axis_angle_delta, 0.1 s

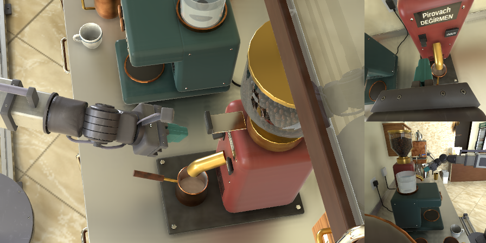R 668 -186 266, 86 -1 -52, -1 -100 0, 0. Camera 528 -727 1430, 12 44 -89, 98 -17 4

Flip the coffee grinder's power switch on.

position: 0.0 0.0 -2.8; rotation: 0.03 -1.00 0.01 0.1
